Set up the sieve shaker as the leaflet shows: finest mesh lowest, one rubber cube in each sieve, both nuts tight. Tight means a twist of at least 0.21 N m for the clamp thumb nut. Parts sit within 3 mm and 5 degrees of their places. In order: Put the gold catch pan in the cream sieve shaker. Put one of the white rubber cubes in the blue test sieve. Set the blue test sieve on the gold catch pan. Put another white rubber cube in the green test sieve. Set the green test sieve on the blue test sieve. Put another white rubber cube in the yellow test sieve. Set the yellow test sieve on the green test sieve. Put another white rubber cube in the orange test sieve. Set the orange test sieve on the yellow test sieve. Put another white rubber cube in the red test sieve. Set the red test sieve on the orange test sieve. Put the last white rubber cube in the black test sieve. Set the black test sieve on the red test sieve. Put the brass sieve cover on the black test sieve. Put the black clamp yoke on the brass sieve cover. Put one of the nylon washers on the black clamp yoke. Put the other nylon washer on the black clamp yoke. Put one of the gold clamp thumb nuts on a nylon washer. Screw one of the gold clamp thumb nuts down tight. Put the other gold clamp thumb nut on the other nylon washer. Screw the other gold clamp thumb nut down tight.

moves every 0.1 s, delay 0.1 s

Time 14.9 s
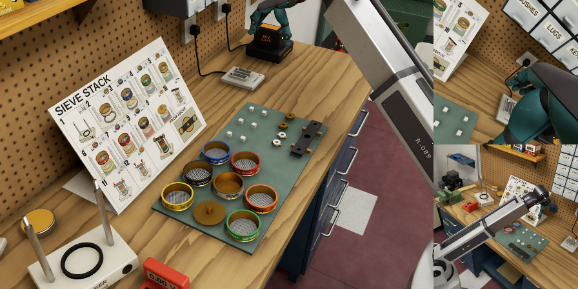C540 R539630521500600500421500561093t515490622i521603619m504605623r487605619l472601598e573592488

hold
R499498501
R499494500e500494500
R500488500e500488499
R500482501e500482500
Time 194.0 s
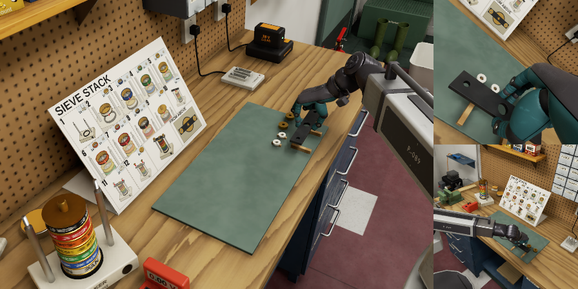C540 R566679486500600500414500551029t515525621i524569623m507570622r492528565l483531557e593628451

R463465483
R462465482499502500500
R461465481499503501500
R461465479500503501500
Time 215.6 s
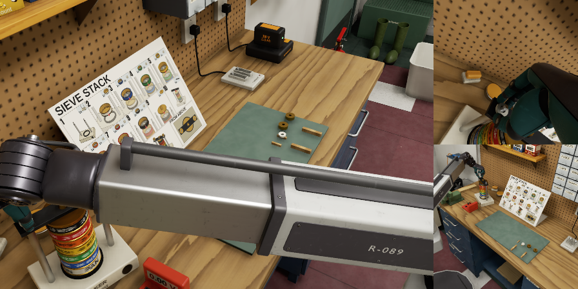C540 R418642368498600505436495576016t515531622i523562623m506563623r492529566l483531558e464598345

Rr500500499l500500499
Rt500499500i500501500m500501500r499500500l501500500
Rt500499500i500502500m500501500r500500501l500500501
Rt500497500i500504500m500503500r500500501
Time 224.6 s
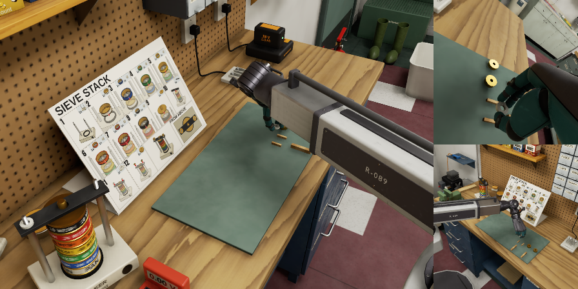C540 R541679483501600501572499570015t515534621i523564622m506564622r492528565l483531557e536628439

R464477465499483501500
R464477465500483501500
R464478465500483500500
R463478465499483500500
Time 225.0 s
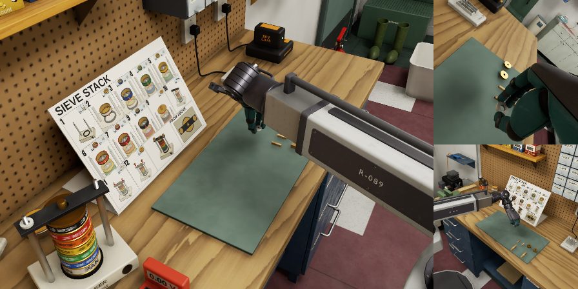C540 R526669468501600501553499585015t515534621i523564622m506564622r492528565l483531557e530620423

R463478465499483500500
R464478466499483501500
R464478465499483501500
R464478465499483501500t500506499r500500498
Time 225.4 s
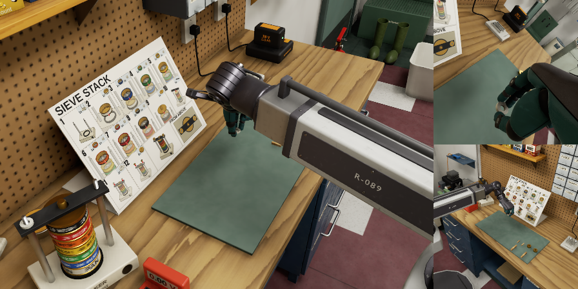C540 R512661455500600501533499594015t515534621i523564622m506564622r492528565l483531557e525614412

R464478465500483500500
R463478465499483500500
R463477465499483501500
R464478466499483501500t500508498i500496500m500496499
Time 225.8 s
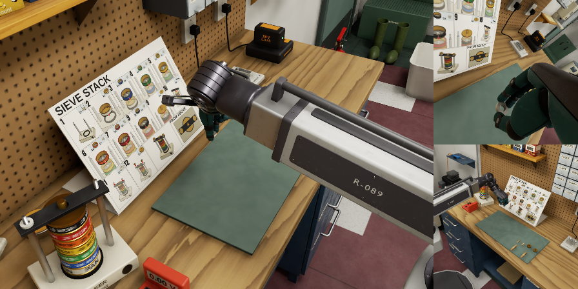C540 R495650438500600501507499600015t515533621i523564622m506564622r492528564l483531557e517604396

R464478465499483501500
R463478465499483500500
R463478466499483500500t500509497i499494499m499494498
R463479466499483501500
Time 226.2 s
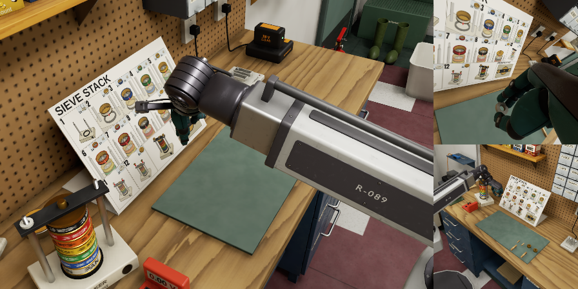C540 R480640423500600501482500598015t515534622i524563623m506564622r492528564l483531557e510596385

R463482465499483501500
R462484464499482501500
R461488464499482500500
R461491463500482500500
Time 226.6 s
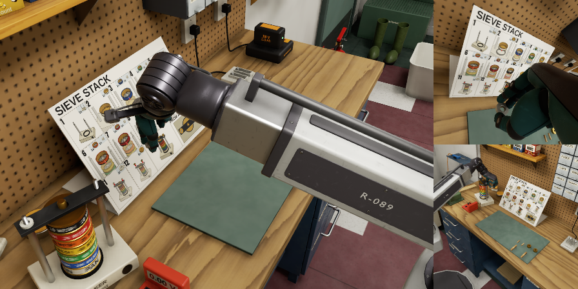C540 R466634409500600500461500592014t514534622i523562623m506563622r492528564l483531557e504592378

R462494464500482501500
R463496466499483501500
R473502476499487501500t502510497
R483508486499492501500
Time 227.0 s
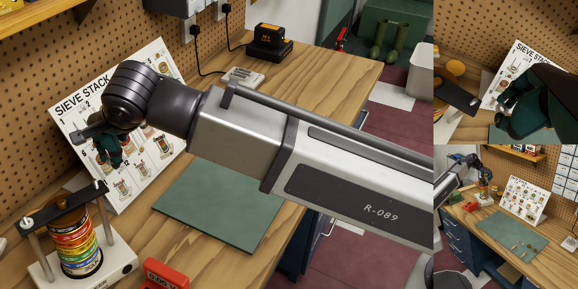C540 R451632394500600501440500580014t514534622i523562623m506563622r492528564l483531557e495589368

R492507494499496501500
hold
hold
hold
hold
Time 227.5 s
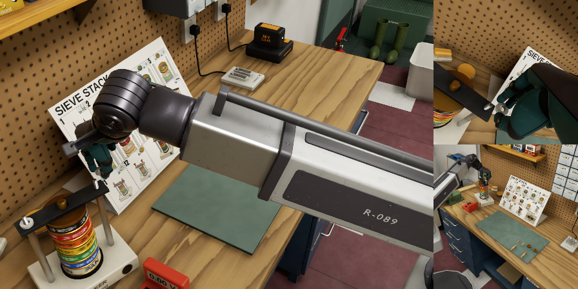C540 R448634391499600500436500577014t515533622i523562623m506563622r492528564l483531557e492590366

hold
R501500503
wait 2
Rm500496499
hold
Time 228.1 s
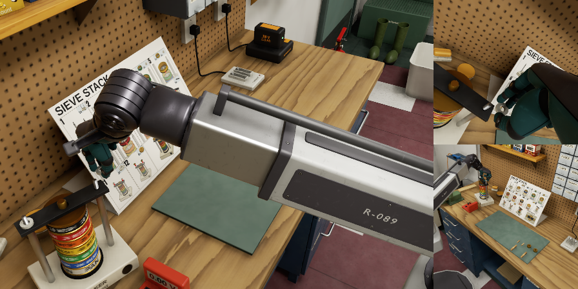C540 R448634392499600500436500577014t515533622i523562623m506563622r492528564l483531557e492591367

R500501501
R498502501500500501500
R497503500499500503500
R497503499499500504500
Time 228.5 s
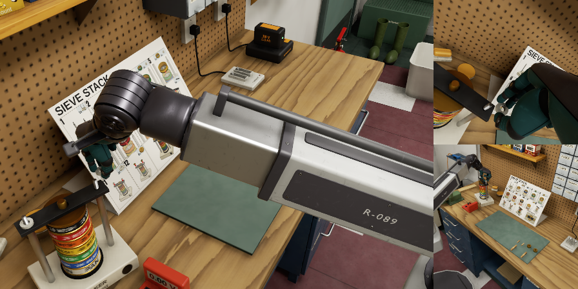C540 R448634392498600500436499577014t515533622i523562623m506563623r492528564l483531557e492591367

R497503499499500504500
R496503500500500504500
R496503500500500504500
R497503500500500504500
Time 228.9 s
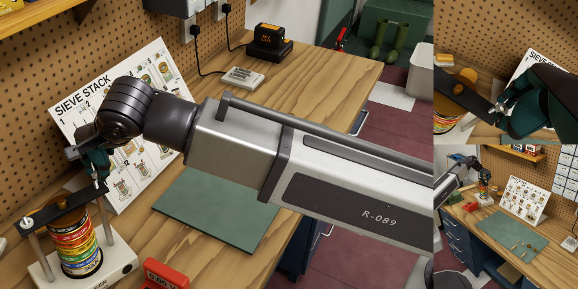C540 R446636391493600499436496577014t515533622i523562623m506563623r492528564l483531557e494594366

R497504500499500503500
R498504500499500502500
R499504501
R500504502
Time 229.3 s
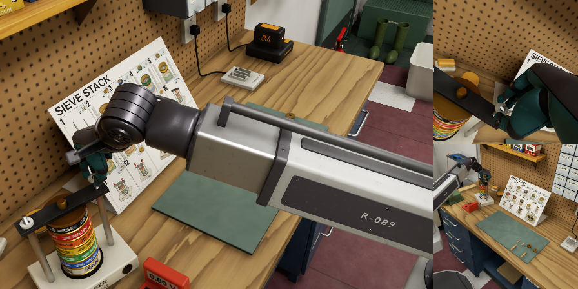C540 R444637390489599499436494577014t515533622i523562623m506563623r492528564l483531557e494596366

R501503502
R501504502
R500505501
R500505501
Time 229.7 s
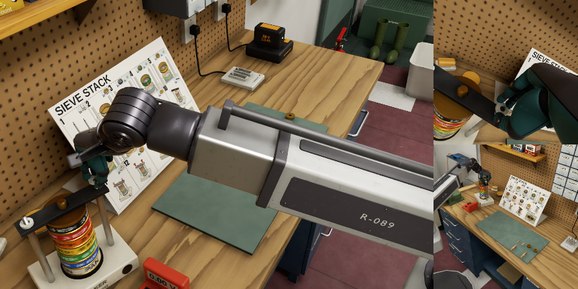C540 R445639390489599499436494577014t515533622i523562623m506563623r492528564l483531557e494597366

R500505501
R500506502
R500506502
hold
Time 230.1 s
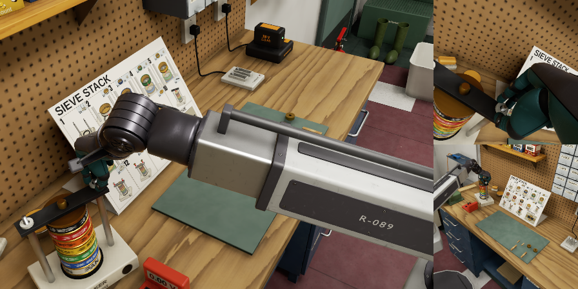C540 R444642390489599499436494577014t515534622i523562623m506563623r492528564l483531557e494599366

hold
hold
Rt501505498i500498499m500498499r500500499
Rt501500500i500501500m500501500r500500501
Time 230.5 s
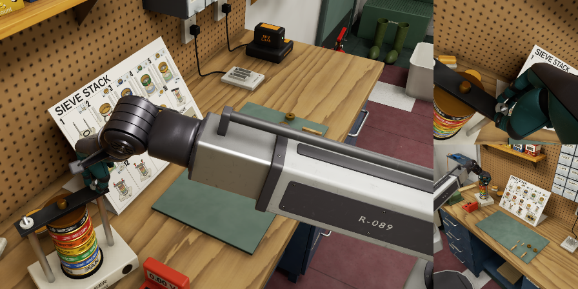C540 R445642390489599499436494577015t515533622i524563623m506563623r492528564l483531557e494599366

Rt500499500r499500500
Rr500500499
Rt500499500i500501500m500501500r500500499
Rt500499500
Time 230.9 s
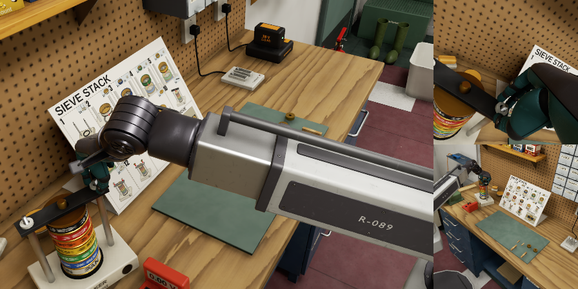C540 R445642390489599499436494577018t515532622i524564623m506564623r492528565l483531557e494599366

Rt500495500i500505500m500505500r500500501
Rt500493500i500506500m500506500r500501506l500500502
Rl500500509
Rt500497500i500502500m501502500l499500506
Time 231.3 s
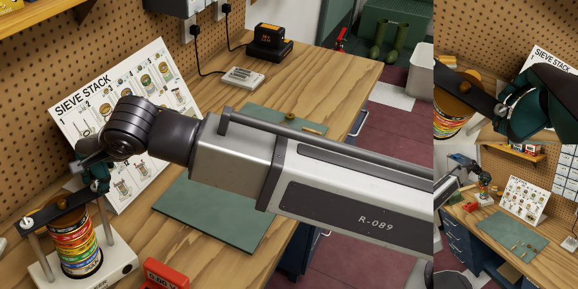C540 R444642390489599499436494577028t515527622i524569623m506569623r492529568l483531558e494599366

Rr499502507l499501509
Rr499501503l500500505
R500496501t500498500i500502500m500502500r499501503l500500505
R500488501r500501503l500501503
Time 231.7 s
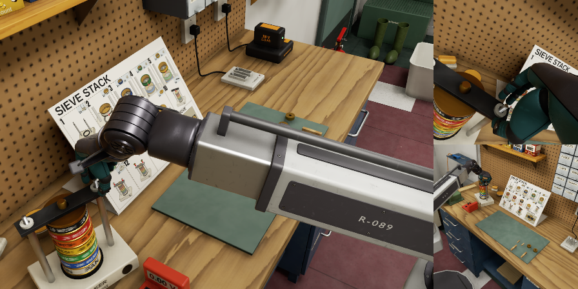C540 R445642390489599499436494577031t515525622i524570623m507570623r491530575l482531567e494599366

R502481502500500498500
R504479502501500495500l500501502
R505481503501500493500l500501502
R506486502501500492500
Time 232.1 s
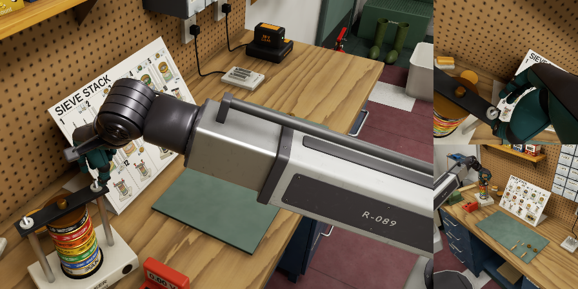C540 R446634390493600500436496577034t515523622i524572623m506572623r492531578l482532570e493593366

R505492502500500494500
R502497502
R500499502500500499500
hold
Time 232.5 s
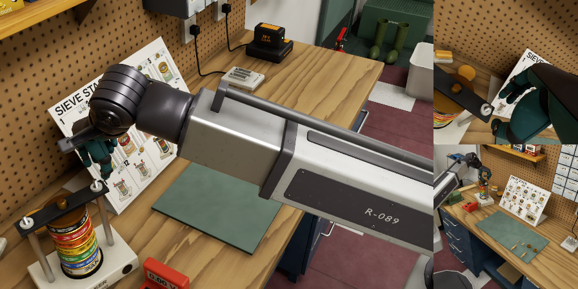C540 R447631391500600500436500577034t515523622i524572623m506572623r492531578l482532570e491588366

hold
R508500510500499500500t500496500i500503500m500503500
R517501520500497500500t500495500i500505500m500505500
R527502530500496500500
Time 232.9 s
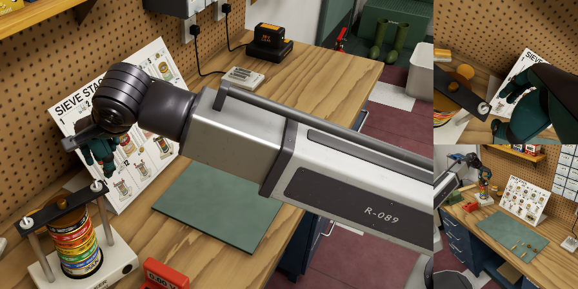C540 R449631393500600500435500576037t515522622i524574623m506574623r492531578l482532570e492588367

R533503537500495500500
R535504540500494500500
R536507540500493500500
R536509540500494500500
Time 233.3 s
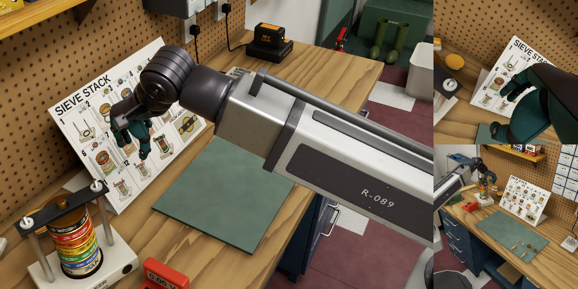C540 R465633409500600500428500569044t514518622i524577623m506577623r492531578l482532570e509591382

R537511541500494500500
R536513540500494500500
R535515539500494500500
R535517539500494499500
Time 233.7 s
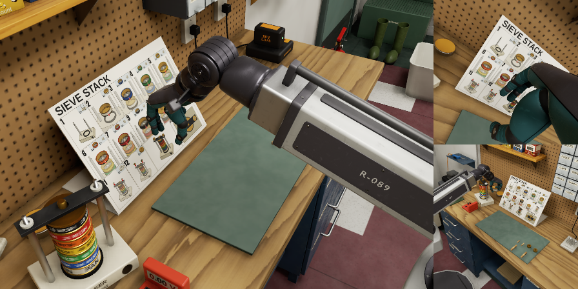C540 R480639425499600500422500562044t514518622i524577623m506577623r492531578l482532570e524595397

R534518538500494499500
R534519538500495500500
R534520538500495500500
R534521538500494500500
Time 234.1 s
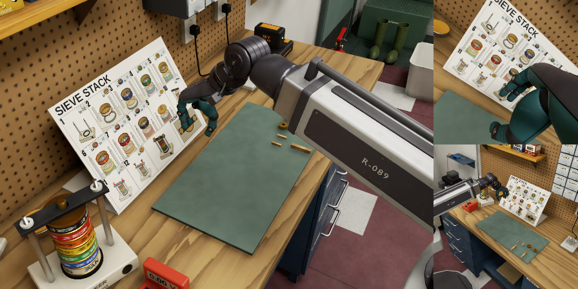C540 R495647441499600500417500556044t514518622i524577623m506577623r492531578l482532570e536602411

R534521538500494499500
R534520537501494499500
R534521538501495499500
R533521537500495500500
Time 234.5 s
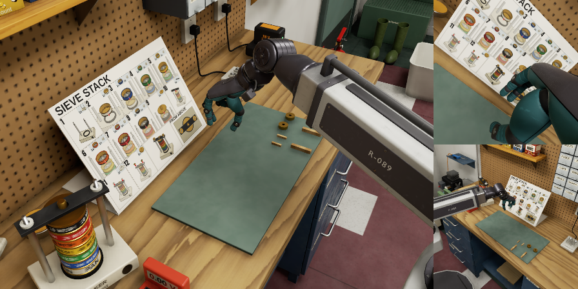C540 R508654454500600500413500549044t514518622i524577623m506577623r492531578l482532570e545607422

R533521537500494500500
R534520538500494500500
R534520538500494499500
R534521537500495499500
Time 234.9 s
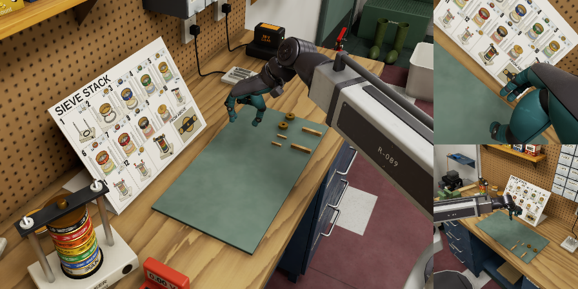C540 R524664472500600500408500540044t514518622i524577623m506577623r492531578l482532570e560616441

R533521537500495500500
R533521537500494500500
R533521537501494499500
R533521536501495499500
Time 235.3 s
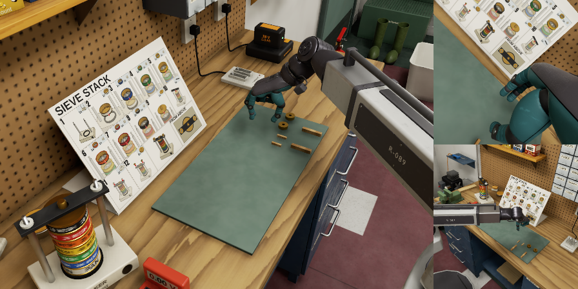C540 R538673487500600500405500532044t514518622i524577623m506577623r492531578l482532570e572623457

R533521537500495499500
R532521535500494500500
R530520533500494500500
R523517525500496499500
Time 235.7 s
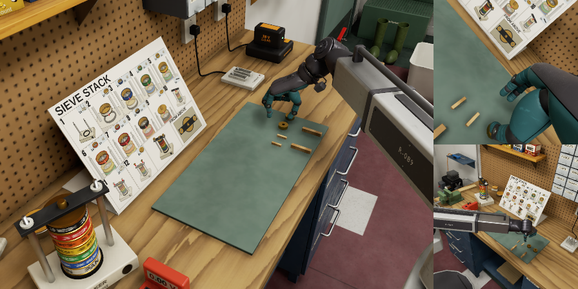C540 R552682501499600500403499524044t514518622i524577623m506577623r492531578l482532570e583630474

R514513517500498499500
R506507509
hold
R499500500
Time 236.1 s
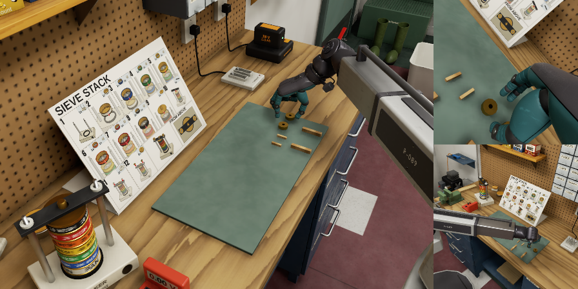C540 R556685506500600500402500522044t514518622i524577623m506577623r492531578l482532570e586633479

hold
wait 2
R499500499
R498500499
R498500499
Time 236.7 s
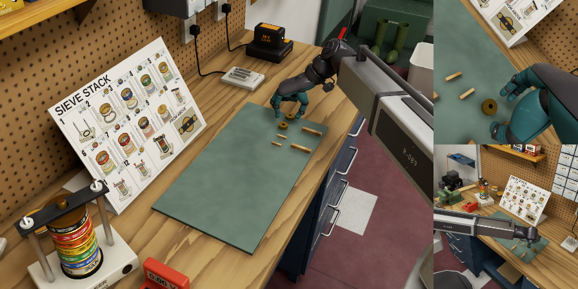C540 R556685506500600500403500522044t514518622i524577623m506577623r492531578l482532570e586633479

hold
hold
hold
R495508498500499500500
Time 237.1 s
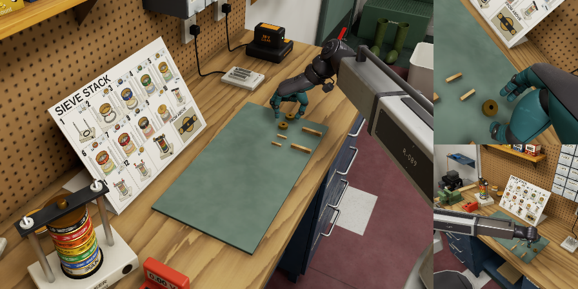C540 R556685506500600500403500522044t514518622i524577623m506577623r492531578l482532570e586633478

R491516495
R492520496
R496518498
R499511500
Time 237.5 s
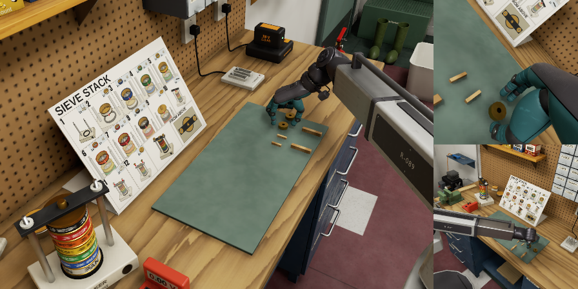C540 R553692504500600500402500521044t514518622i524577623m506577623r492531578l482532570e584639477

R499504500
hold
Rt501503500i500498500m500498500
Rt501506500i500495500m500495500
Rt500510500i500491500m500491500
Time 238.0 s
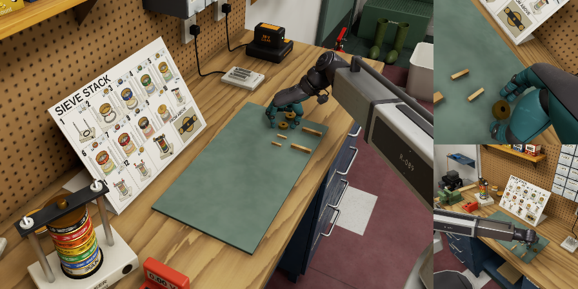C540 R553693504500600500402500521040t515521622i524575623m506575623r492531578l482532570e584640477

Rt500511500i500490500m500489500
Rt500501500i500498500m500499500
Rt501506498i500497499m500497499r500499498l501500499
Rt501511497i499495499m500495498r500499496l501499496
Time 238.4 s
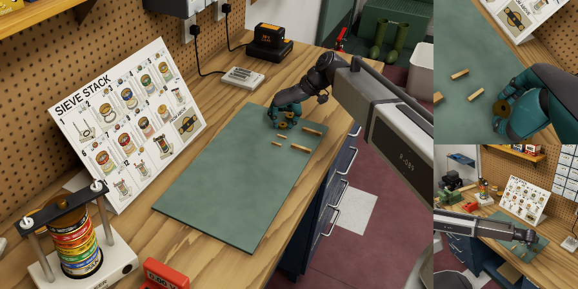C540 R553693504500600500402500521027t515527622i524569623m506569623r492531578l482532570e584640477

Rt501514496i499492499m500492498l502499496
Rr500499496l502499496
Rm499493498r500499496l502500496
Rr500499496l501499496
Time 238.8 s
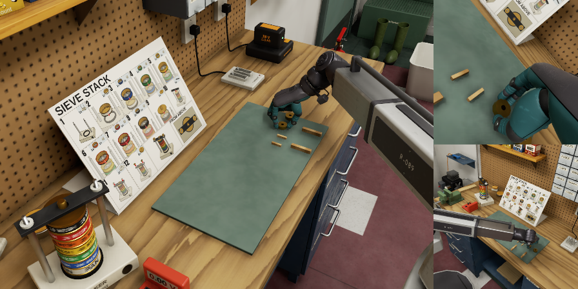C540 R553693504500600500402500521023t515529621i524567623m506567623r492530574l483531565e584640477

Rr500499496l501499496
Rr500499496l501499496
R499498500
R499488500r500499496l500500497
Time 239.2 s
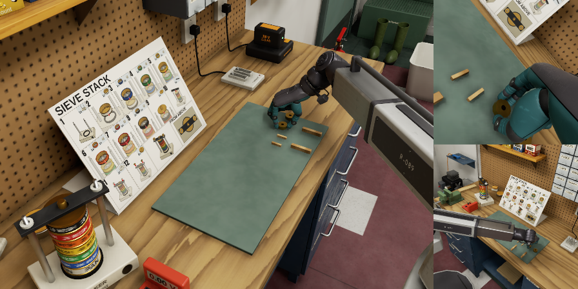C540 R553693504500600500402500521023t515529622i524567623m506567623r492529570l484530560e584640477

R497477498
R487471488500499500500r500500496
R475471477500498500500
R467475468500498500500
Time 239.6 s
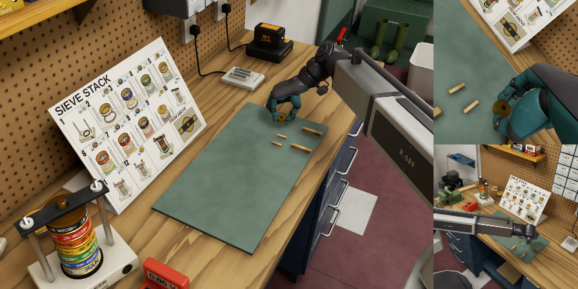C540 R548682499500600500402500520023t515529622i524567623m506567623r492528566l483530558e580631473

R464479465500498500500i499493498r500500497l500501499
R462482464500498500500
R462482464500498500500
R462482464499498500500
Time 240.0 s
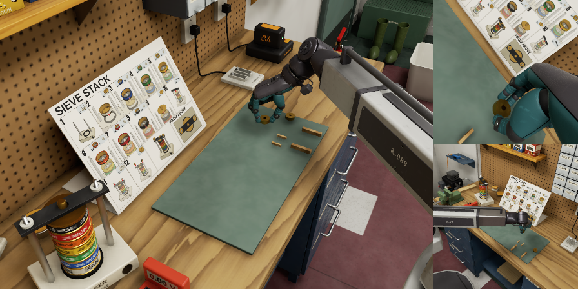C540 R533674484501600501402500518023t515529622i524567623m506567623r492528564l483531556e567623459

R462482464499497501500
R462482464499496501500
R462482464500494500500
R462482464500492500500t501510497i499495499m501495498
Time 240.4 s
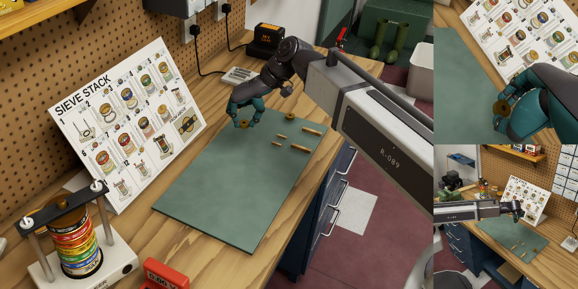C540 R517666469501600501401500512023t515529622i524567623m506567623r492528564l483531556e554617446

R462482464499490501500t500509497
R463483464499490501500t501510497
R462483465499490500500t501512496i499494499m500494498
R462483464499489500500t501513496
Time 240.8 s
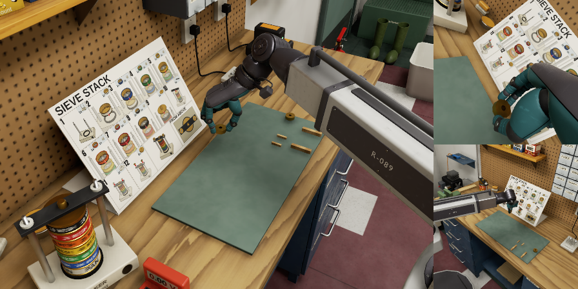C540 R503660455500600501400500499023t515529622i524567623m507567623r492528564l483531556e545612439

R462482464500489501500
R462482464500489501500i499493499
R463483465499489501500
R462483465499489500500
